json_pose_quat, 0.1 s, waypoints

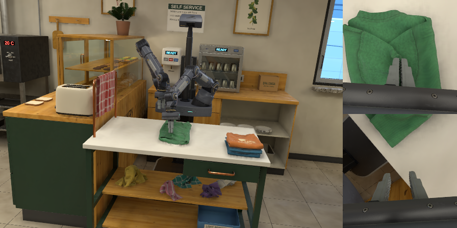R 321 -156 892, 0 0 -100, 86 -52 0, 33. L 671 -33 826, 34 9 -94, -14 -98 -15, 3. Base. Camera 2509 166 1452, -96 -11 -27, -13 99 6
{"right": {"position": [0.321, -0.156, 0.892], "rotation": [0.002, -0.871, -0.491, -0.001], "gripper": 0.033}, "left": {"position": [0.671, -0.033, 0.826], "rotation": [0.061, -0.980, 0.083, -0.168], "gripper": 0.003}, "base": [0.000, 0.000, 0.000]}

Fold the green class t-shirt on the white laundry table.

{"right": {"position": [0.321, -0.155, 0.892], "rotation": [0.001, -0.874, -0.486, 0.000]}, "left": {"position": [0.671, -0.034, 0.821], "rotation": [0.060, -0.981, 0.079, -0.166], "gripper": 0.000}}
